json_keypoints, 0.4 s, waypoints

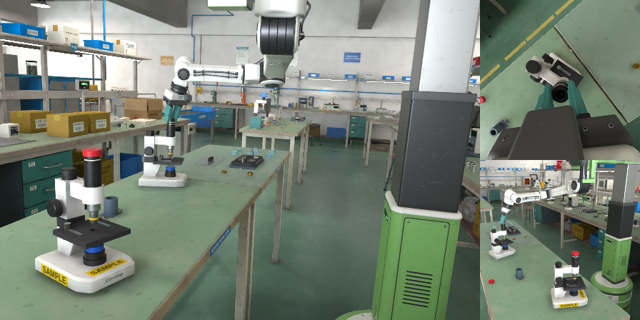R 824 -365 279, 34 -17 -93, -46 -89 -1, 29. Base. Camera 137 1107 422, 25 -95 -19, -96 -26 5
{"arm": {"points": [784.2, -344.9, 390.5, 835.9, -343.1, 279.5, 812.9, -386.8, 279.1]}, "base": [0.0, 0.0, 0.000]}

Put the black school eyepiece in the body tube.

{"arm": {"points": [783.5, -345.0, 384.9, 834.0, -345.5, 273.9, 813.4, -384.8, 273.5]}, "base": [0.0, 0.1, 0.000]}
